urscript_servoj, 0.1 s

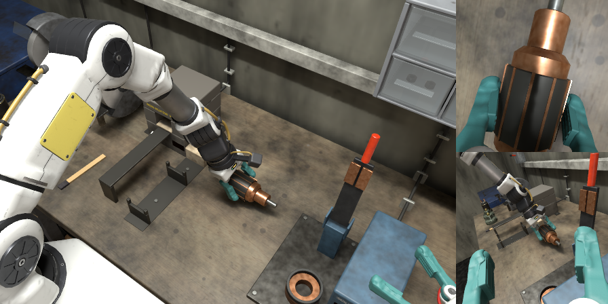R joints 70 36 25 124 -120 -83 -153, 372 -239 302, 41 91 -7, 91 -41 -3, 72. L joints 13 61 14 94 -141 -20 -139, 527 117 56, 22 -38 -90, -97 4 -26, 53. Torso joints 788. Camera 37 -188 813, 55 38 -75, 58 -82 0
servoj([1.2157, 0.6362, 0.4359, 2.1728, -2.0957, -1.4529, -2.6650]) # right
rq_move(0) # right
servoj([0.2282, 1.0562, 0.2384, 1.6434, -2.4540, -0.3412, -2.4337]) # left
rq_move(66) # left
set_torso([0.788])

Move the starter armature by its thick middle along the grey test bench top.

servoj([1.2160, 0.6371, 0.4351, 2.1741, -2.0962, -1.4516, -2.6672]) # right
servoj([0.4250, 0.9682, 0.4198, 1.9043, -2.4116, -0.1639, -2.6068]) # left
rq_move(103) # left
